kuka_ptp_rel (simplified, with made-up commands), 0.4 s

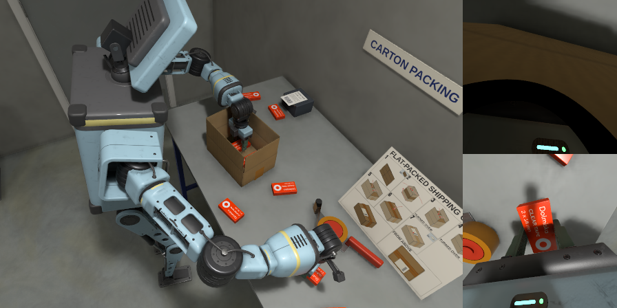R joints 81 66 -83 72 86 -77 68, 471 -542 70, 1 0 -100, -88 -47 -1, 49. L joints 83 23 -93 95 73 -81 93, 430 75 36, -1 0 -100, 34 -94 0, 61. Torso joints 506. Base. Camera 100 -817 1066, 20 62 -76, 96 -29 2

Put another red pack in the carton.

R: PTP_REL {A1 9.32, A2 0.24, A3 0.82, A4 14.55, A5 0.50, A6 -11.07, A7 0.94}
R: GRIP(47.2)
L: PTP_REL {A1 8.75, A2 1.32, A3 5.70, A4 5.43, A5 8.98, A6 -8.73, A7 2.26}
